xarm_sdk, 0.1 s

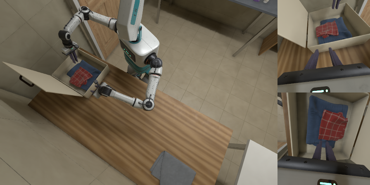R 529 -305 153, 23 8 -97, 92 32 24, 15. L 537 27 133, 28 -66 -70, -94 -32 -8, 45. Base. Camera 462 571 1119, -19 -27 -94, -79 62 -1
right.set_servo_cartesian([529.0, -305.0, 152.6, 165.9, 0.1, 109.0])
right.set_gripper_position(103)
left.set_servo_cartesian([537.4, 26.9, 133.0, -173.8, -45.4, -75.5])
left.set_gripper_position(297)
base.move(0.0, 0.0, 0.0)

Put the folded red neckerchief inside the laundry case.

right.set_servo_cartesian([529.0, -305.2, 152.5, 165.9, 0.1, 109.0])
left.set_servo_cartesian([550.0, -10.5, 142.9, -174.7, -36.8, -74.5])
left.set_gripper_position(330)
base.move(-0.1, 0.0, 0.0)
